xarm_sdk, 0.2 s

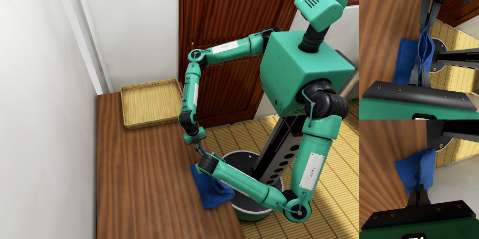R 493 115 973, -32 34 -89, -95 -18 28, 5. L 475 227 984, -20 -41 -89, -95 -16 28, 5. Base. Camera 693 741 1944, -9 -66 -75, -99 12 1
right.set_servo_cartesian([493.3, 115.0, 972.7, 162.7, 22.0, -86.2])
right.set_gripper_position(41)
left.set_servo_cartesian([475.2, 227.3, 984.2, 162.3, -21.1, -73.9])
left.set_gripper_position(42)
base.move(0.0, 0.0, 0.0)

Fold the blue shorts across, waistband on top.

right.set_servo_cartesian([513.3, 117.8, 953.6, 160.3, 21.3, -87.0])
right.set_gripper_position(0)
left.set_servo_cartesian([495.1, 230.0, 965.0, 160.1, -20.8, -72.6])
left.set_gripper_position(0)
base.move(0.1, 0.0, 0.0)
